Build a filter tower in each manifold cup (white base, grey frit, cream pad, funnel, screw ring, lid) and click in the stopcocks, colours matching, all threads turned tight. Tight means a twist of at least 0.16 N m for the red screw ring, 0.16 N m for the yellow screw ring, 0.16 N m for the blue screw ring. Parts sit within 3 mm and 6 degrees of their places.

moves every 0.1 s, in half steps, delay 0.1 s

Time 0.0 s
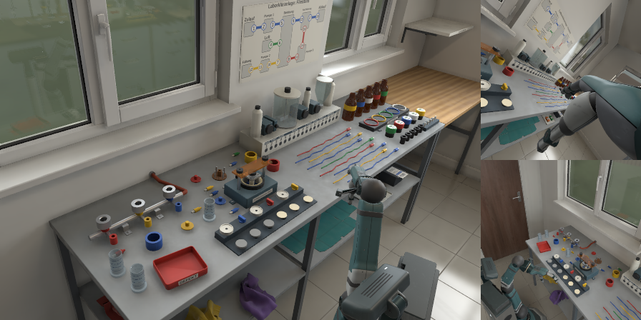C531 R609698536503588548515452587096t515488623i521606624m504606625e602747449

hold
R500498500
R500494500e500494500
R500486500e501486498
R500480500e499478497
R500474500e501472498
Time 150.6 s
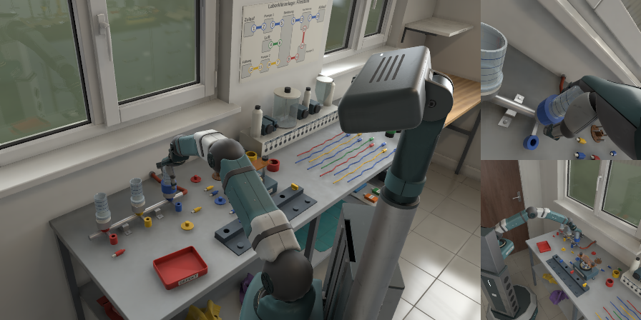C531 R444723567503600494452506588063t516509624i521589625m504585626e499635475

R511500518516504508500i500493501m500501500
R479500536525500514500i500492501
R467500518524496511500i500497500
R475498488515496507500i500501500m500501500
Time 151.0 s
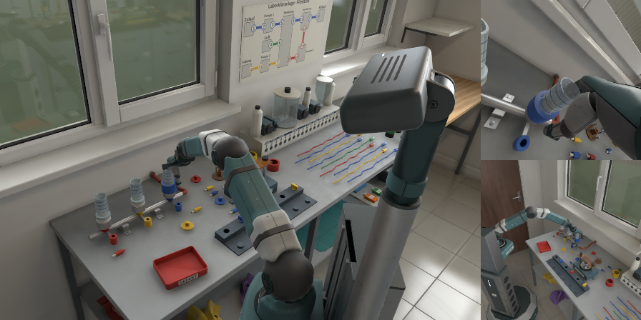C531 R447723572498600504454495589059t516509624i521583626m504584625e501634475

R474498475504494502500
R469502481496496498500t503503500
R467504489495496497500t503504500
R467504496495496497500t503505500
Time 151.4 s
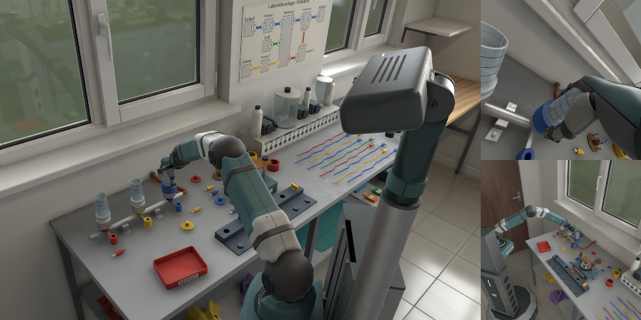C531 R441723569495600508451491587064t513505624i521584626m504584625e499632473

R466502502493496497500t503507501
R468504503491496496500
R493502477490496493500t501507500
R519498449486498491500t499506500
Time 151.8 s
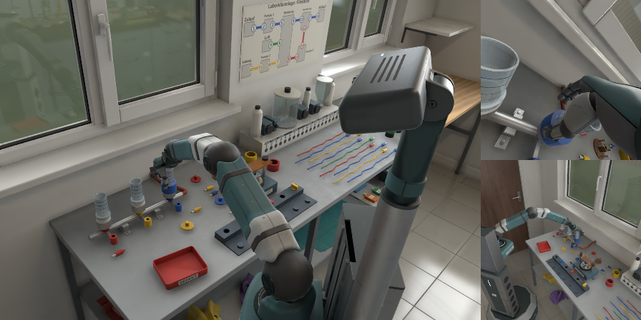C531 R434724568499600502448497586061t517508625i521584626m504585625e495637474

R527494466490502493500t499501500
R522496506493504497500t498498500
R525502527495506497500t499497500
R535502525498506499500m499496500
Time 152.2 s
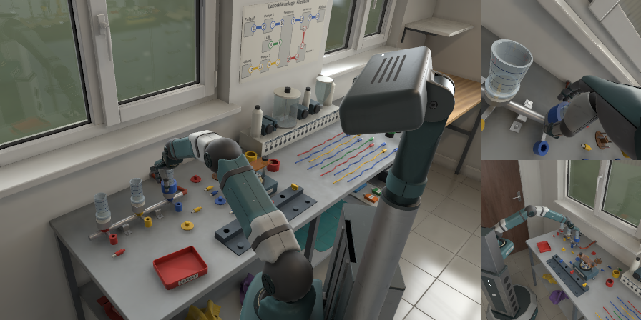C531 R438723563502600496449504586060t516511625i521584626m505588625e497634473

R539498520498506499500m499496500
R539500516496506498500m499495500
R542502509498506499500m499495500
R540500503504506502500i499495500
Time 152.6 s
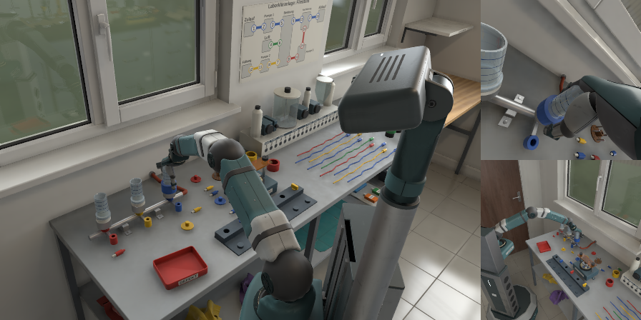C531 R444723567503600494452506588063t516509625i522589626m504586625e499635475

R511500518516502508500i499493500m500501500
R479500536525500514500i499492500
R467500518523498513500i500497500
R475498488515496507500i500501500
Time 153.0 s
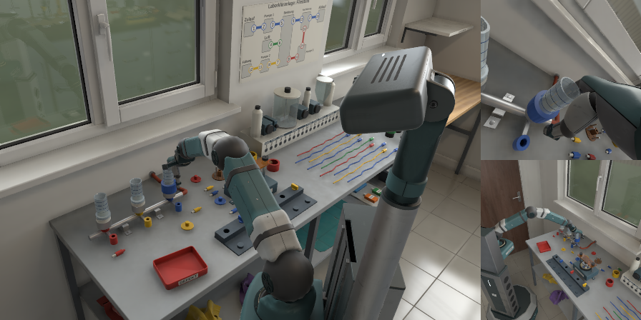C531 R447723572498600504454495589060t515509625i521583625m504584625e501634475

R474498475504494502500
R469502481496494498500t503503500
R467504491493496497500t503504500
R469502496495496497500
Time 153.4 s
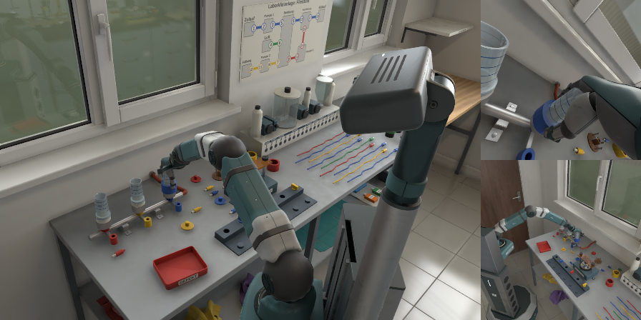C531 R441723569495600508451490587064t513506624i521584625m504585625e499632473

R466502502495496497500t503506500
R468504503494496495500t502507500
R491502476488496492500t501507500
R517500448486498491500t500506500
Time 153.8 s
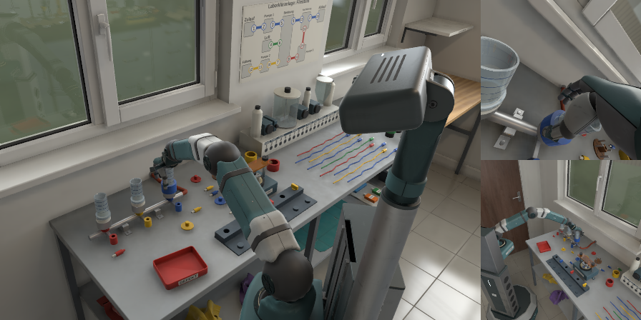C531 R434723568498600504448496586062t517507624i521584625m504585625e496637474

R522496453t499501500
R510498478496500498500t498498500
Rt498497500
Rm500494499
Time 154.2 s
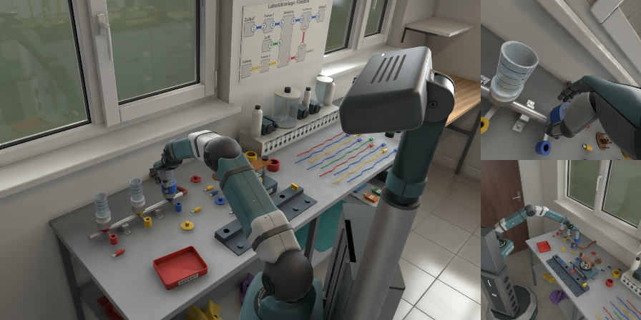C531 R437723561502600498447503585061t516511624i521584625m504589626e496632471

R504500502m500494499
R509500513496502498500m500493499
R516500527496504498500
R526500530498506499500m499493499
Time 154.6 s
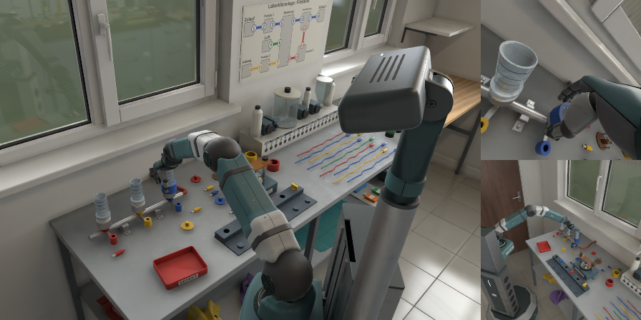C531 R437723561502600497448504585062t515509624i521584625m505588625e496633472

R535500525498508499500m499493499
R541498521498508499500
R543498517496506498500m499492499
R545500508498506499500
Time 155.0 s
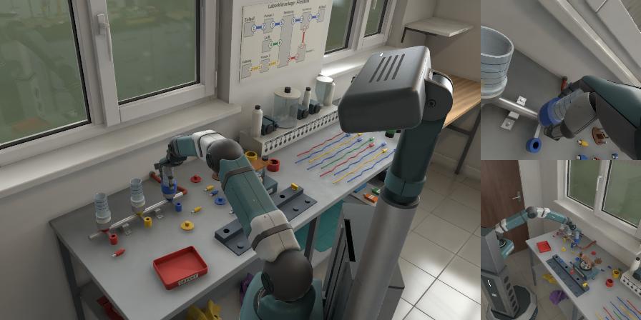C531 R444723567503600495452506587063t515509624i521588625m504585625e499635475

R540500503504506502500m499495500
R511500518516504508500i500494500m500501501
R479500536526500514500i500493500m500504501
R467500520524496511500m501505500
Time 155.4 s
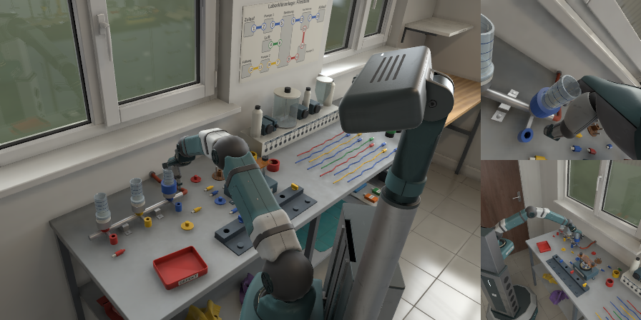C531 R449723569500600499454501589059t515509624i521586625m503580625e501633475

R474498490515496507500i501500500
R474498475504496502500i500501500
R470502479496496498500t504503501i500502500
R467504489493494497500t504504501
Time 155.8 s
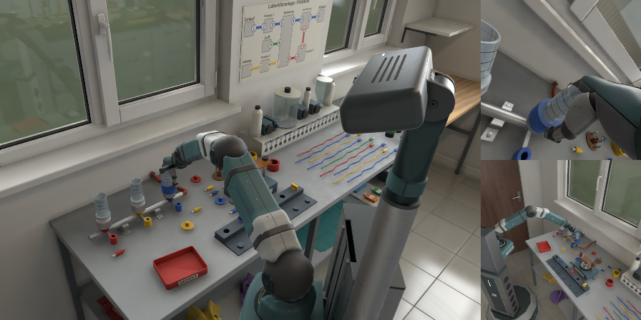C531 R443722570495599510452489587063t512506624i521584625m504585625e500632473

R467502496495496497500
R465502504495496497500t503506500
R470504504492496494500t502507500
R494502475488496492500t501507500
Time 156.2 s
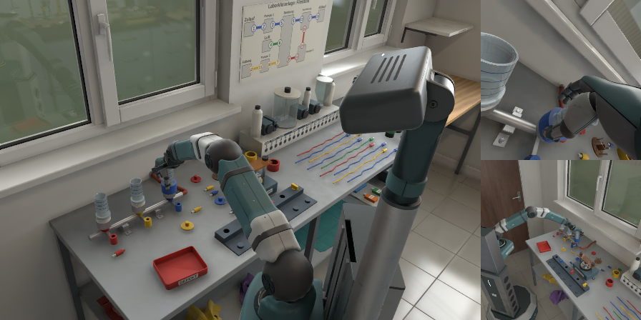C531 R435723568497600504449495586064t517506624i521585625m504585625e496638474

R519500449486498491500t500506500
R527496466489502495500t499501500
R522498506493504497500t498498500
R525502527496506498500t498497500m499497500
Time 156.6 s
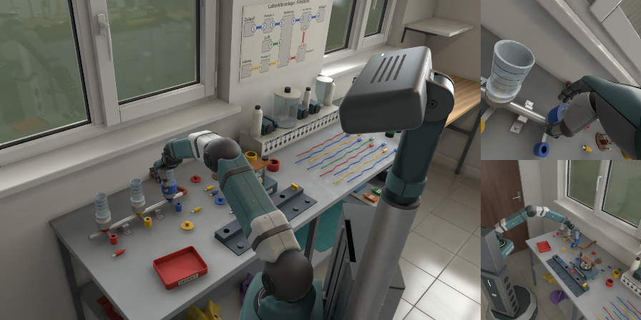C531 R438723562502600497448503585060t517512624i521585625m505588625e496633472

R535500525498506499500m499496500
R539498520498506499500m499496500
R538500518496506498500i500499500m499494500
R542500509498506499500
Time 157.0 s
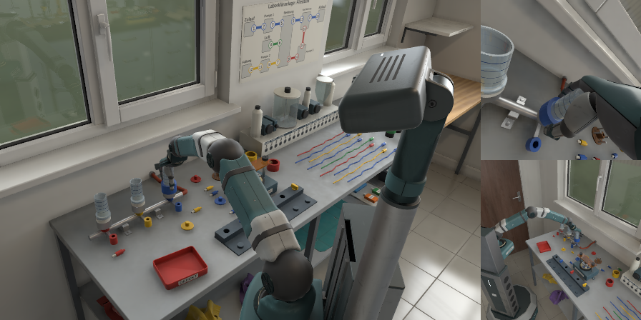C531 R443723566503600495451505587064t515509624i521588625m504588625e498635474

R542500504504506502500i499495500
R511500518516504508500i499493500m500501500
R479500536525500514500i500492501
R467500520524496511500
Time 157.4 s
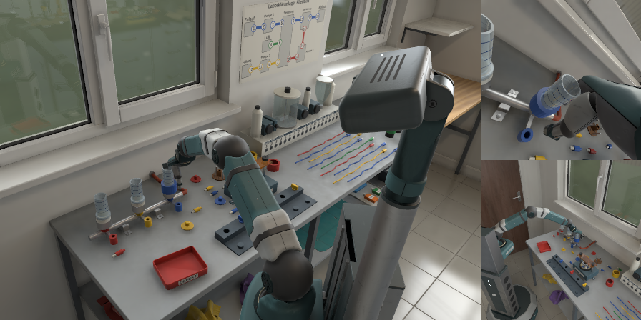C531 R449723569500600499455501589060t515509624i521586625m504583625e501632475

R474498490515494507500i500501500m501501500
R474498475504494502500
R470502479496496498500t504503500m500501500
R467504489493496497500t504504500
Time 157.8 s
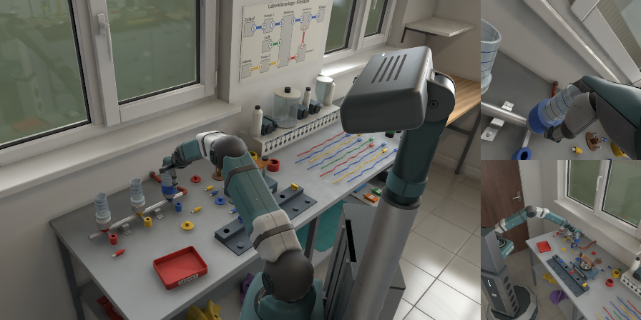C531 R442723569495599509451490587063t513506624i521584625m504584625e499632473

R467502496495496497500
R465502504495496497500t503506500
R470504504491496496500t502507500
R493502477488498492500
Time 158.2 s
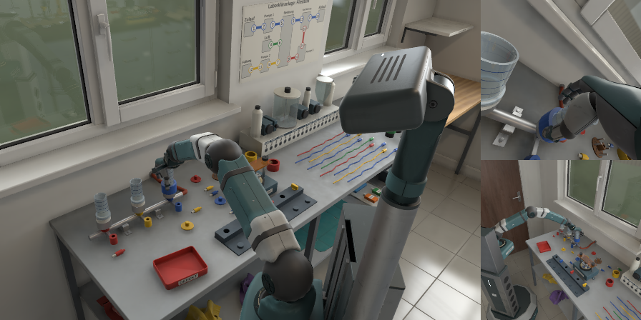C531 R436723568497600505449494586064t516506624i521584625m504585625e496636474

R516498450486498491500t500507500
R527496466490502493500t498501500
R524498505495504497500t498498500
R523506531500506500500t498497500m500497500
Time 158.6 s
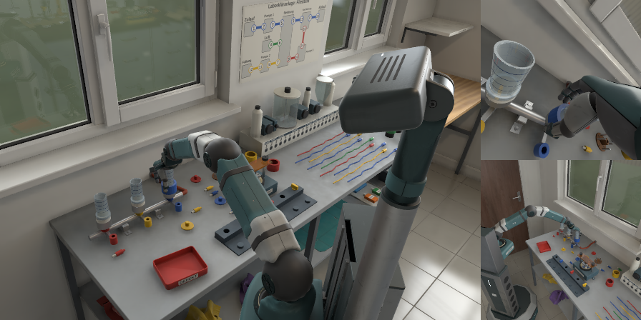C531 R437723562502600497448503585059t517512624i521584625m504588625e496633472

R528506535507504503500m499496500
R519504520510494498500
R506502507511482490500
R498502499511474485500
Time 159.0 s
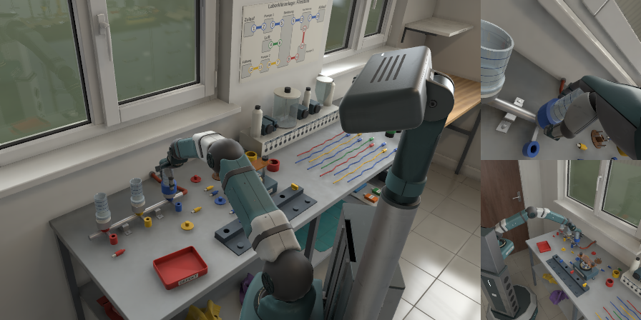C531 R442724567502600501449500586060t515509624i521584625m504585625e498635474

R499500497512474484500
R499498497514474484500m500501500
R497500497514474484500
R497502497514474484500
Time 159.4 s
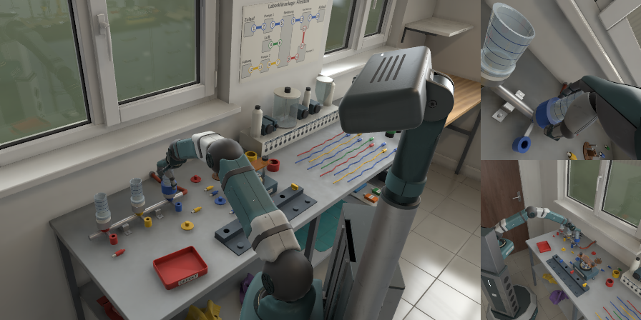C531 R442724568512599511434500575060t515509624i521584625m504584625e498634474

R498502495513476486500
R499500497510484492500
R500500500503494497500
hold
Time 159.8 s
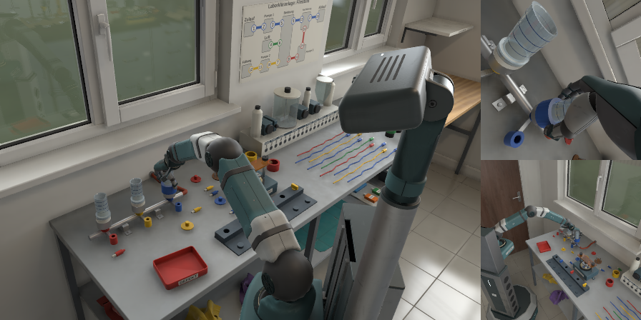C531 R442724567518596522422500563061t515509624i521584625m504585625e497633473

hold
Rt500506500i500494500m500494500
Ri500490500m500489500
Rt500501500i500495500m500495500
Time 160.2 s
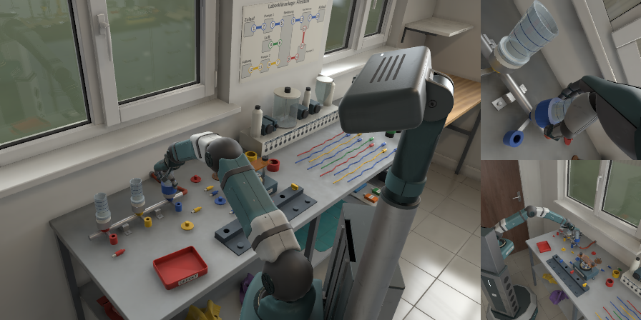C531 R442724567518596522422500563058t515510624i521583625m504584626e497633473

Rt500504500i500498500m500500499
Rt501513499i500494499m500498499
Rt501521498i500489499m500495499
R500500500499502502500t501523497i500486498m501493499
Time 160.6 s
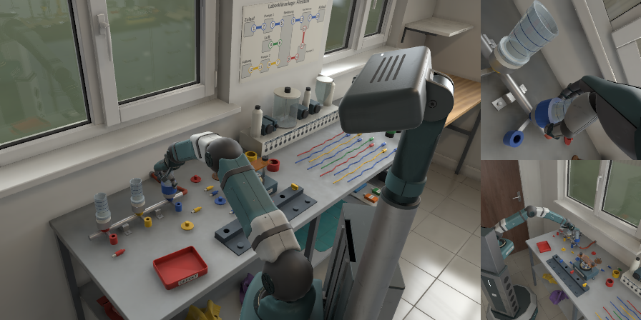C531 R442724567518596522422500563054t515512624i521581625m504581625e497633473

R499498502495510506500i500485498m501492499
R501498503488520512500
R501498503485526513500m500492498
R503498503486526516500t503522496
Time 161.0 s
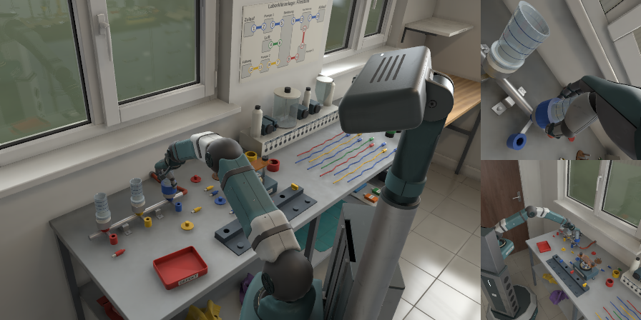C531 R442724567514598513430500572052t513513624i522580625m504580625e497634473

R503498503486528516500
R503498503488528516500
R505498504488528516500t505522497i498486498
R505498503490528517500
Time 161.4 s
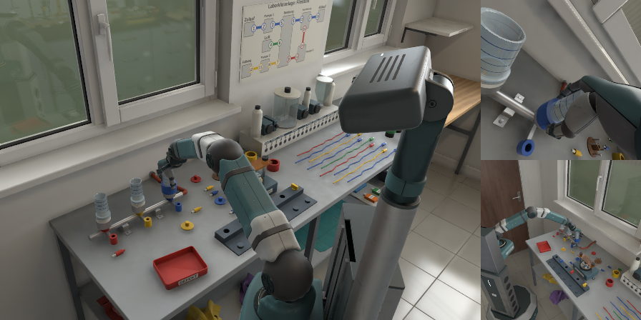C531 R442724568504600502445500584052t512513624i522579625m504580625e498635474

R505500503490528517500t507523497m500492499
R505500503492528518500
R505500503492528518500
R505500503492528518500
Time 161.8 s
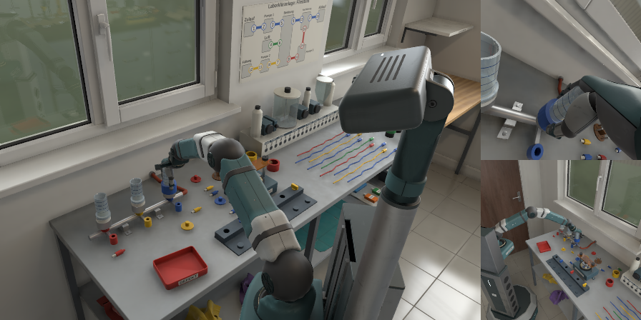C531 R441724568493600497461500592052t512513624i522579625m504580625e499634474

R508500502493528519500t509523496
R508500502495528520500
R508502502495528520500
R510502502495526520500
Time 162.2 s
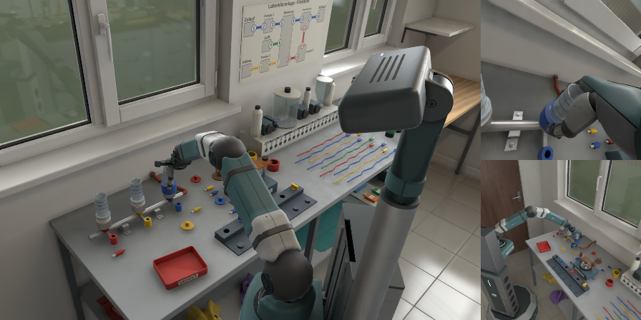C531 R441724568479598496478500598052t512513624i522579625m505581625e500633474

R510502502496518514500
Rt510522497m499489499
hold
Rt504520497
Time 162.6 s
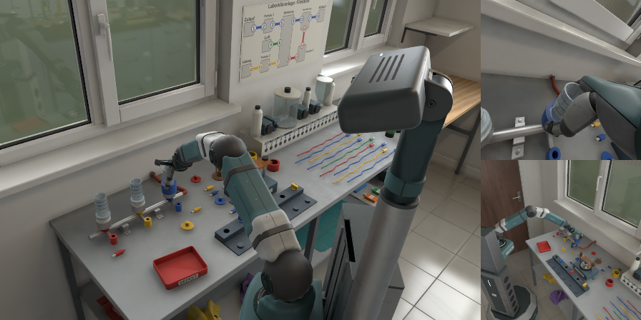C531 R441724568471596496488500599050t518515624i522579625m504582625e500632474

Rt502515498i498490499m500492499
R512500503t500505500i499497500m500497500
R512498503t500499500i500501500m500501500
Rt500497500i500503500m500503500
Rt500496500i500505500m500505500
R503498499t497493500i499508500m500507500
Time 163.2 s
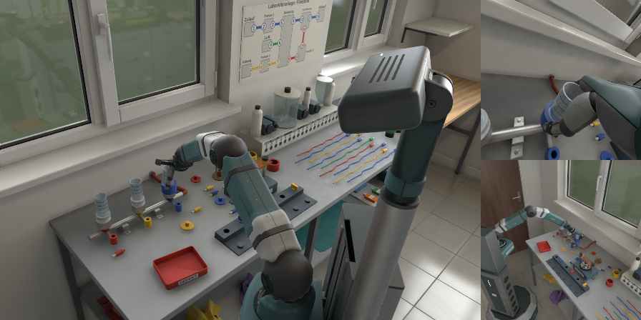C531 R442724568471596496488500599055t519512625i523581626m504583626e500631474

R500500500t496493500i499506500m500503500
R498498499t497496500i499502500
R500480500t498500500
R500456500
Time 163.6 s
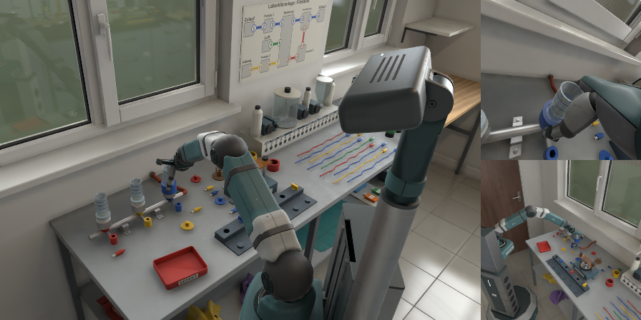C531 R442724568471596496489500599069t516505625i522588626m504588626e501631474

R500426500
R500406500
R504400500
R513410501
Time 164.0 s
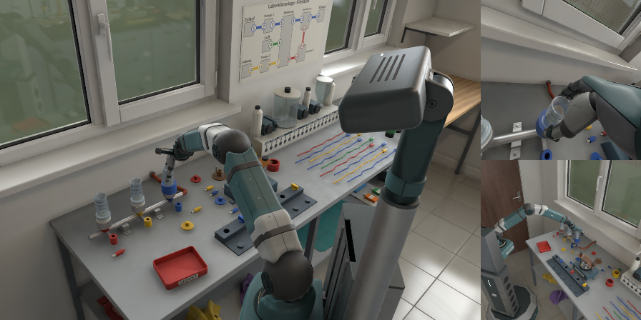C531 R442710568471596496489500599067t515506625i521587626m504588626e502625471

R529434504501502498500
R545464508502502496500
R558506509501500494500
R562540509502498490500
